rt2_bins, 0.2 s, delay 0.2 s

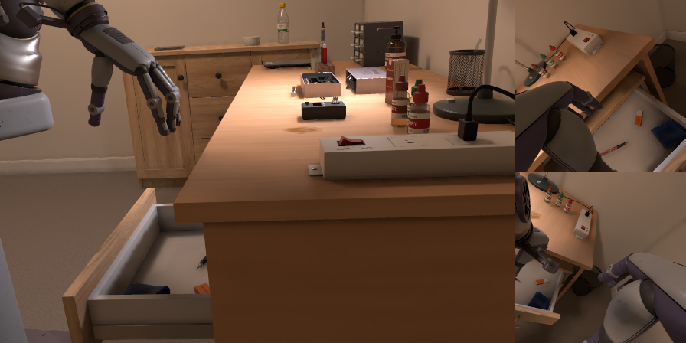R 468 112 964, -1 0 -100, 80 60 -1, 106, tips 16 -12 136, 28 115 137, 6 116 138, -18 116 134. L 431 315 796, -9 -2 -100, -70 -70 8, 106, tips 17 13 136, 28 -115 137, 5 -116 138, -18 -116 134. Camera 1140 126 942, -81 48 -32, 52 85 -5

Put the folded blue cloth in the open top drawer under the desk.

1 128 128 128 128 128 128 0 128 128 128 128 128 128 128 128 128 128 128 128 128 128 128 128 128 128 0 128 128 128 128 128 128 128 128 128 128 128 128
